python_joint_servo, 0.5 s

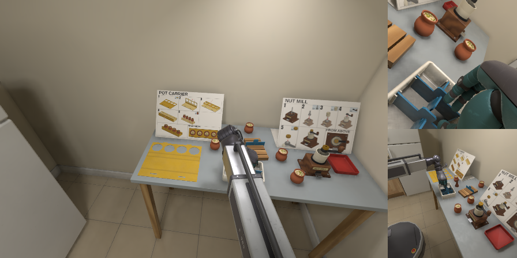R joints -9 91 118 -37 -95 97, 659 -19 892, 1 -1 -100, 1 -100 1, 22, tips 15 30 122, 24 68 123, 6 65 123, -9 31 76, -18 32 68. Torso joints 584. Camera 40 179 1577, 79 7 -61, 9 -100 0
arm.servo_j([-0.155, 1.582, 0.118, -0.648, -1.660, 1.689])
arm.gripper.move(0.022)
arm.move_thumb(0.015, 0.030, 0.122)
arm.move_index(0.024, 0.068, 0.123)
arm.move_middle(0.006, 0.065, 0.123)
arm.move_ring(-0.009, 0.031, 0.076)
arm.move_little(-0.018, 0.032, 0.068)
torso.move(0.584)

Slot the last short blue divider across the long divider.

arm.servo_j([-0.033, 1.604, 0.140, -0.568, -1.277, 1.104])
arm.gripper.move(0.021)
arm.move_thumb(0.015, 0.029, 0.122)
arm.move_index(0.024, 0.065, 0.123)
arm.move_ring(-0.009, 0.031, 0.078)
arm.move_little(-0.018, 0.032, 0.071)
